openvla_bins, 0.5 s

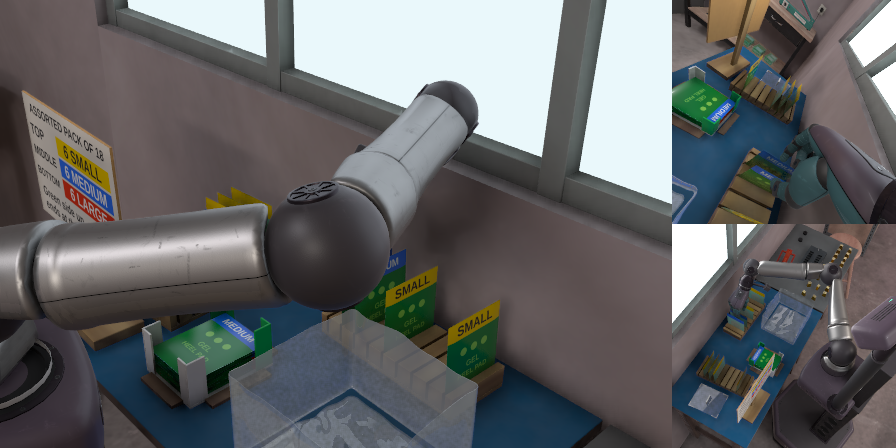R 47 27 1093, 2 90 44, -62 -33 71, 15, tips 15 26 124, 15 68 126, 6 43 74, -10 40 66, -22 39 59. Base. Camera 707, 1 -88 -48

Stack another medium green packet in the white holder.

129 132 131 129 126 127 38 128 128 128 128 128 128 128 128 128 128 128 128 128 128 128 128 128 128
